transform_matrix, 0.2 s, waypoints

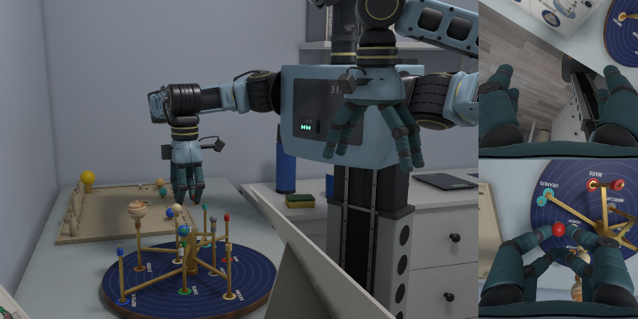R 391 -177 151, -1 0 -100, 38 93 -1, 11, tips 18 -13 130, 19 14 131, -19 6 131, -19 -4 132. L 371 262 307, 0 0 -100, 0 -100 0, 112, tips 19 66 131, 19 -66 131, -19 -66 131, -19 66 131. Base. Camera 1007 615 448, -69 -70 -21, -71 70 0
right matrix: -0.926 0.378 -0.008 0.391 0.378 0.926 -0.004 -0.177 0.006 -0.007 -1.000 0.151; gripper: 0.011; thumb: 0.018 -0.013 0.130; index: 0.019 0.014 0.131; middle: -0.019 0.006 0.131; ring: -0.019 -0.004 0.132
left matrix: 1.000 0.000 -0.002 0.371 0.000 -1.000 0.003 0.262 -0.002 -0.003 -1.000 0.307; gripper: 0.112; thumb: 0.019 0.066 0.131; index: 0.019 -0.066 0.131; middle: -0.019 -0.066 0.131; ring: -0.019 0.066 0.131
base: 0.000 0.000 0.000

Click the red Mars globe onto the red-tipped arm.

right matrix: -0.988 0.151 -0.008 0.381 0.151 0.989 0.002 -0.105 0.008 0.001 -1.000 0.162; gripper: 0.000; thumb: 0.018 -0.003 0.126; index: 0.019 -0.001 0.124; middle: -0.019 -0.010 0.122; ring: -0.019 0.013 0.121
left matrix: 1.000 0.000 -0.002 0.371 0.000 -1.000 0.001 0.263 -0.002 -0.001 -1.000 0.307
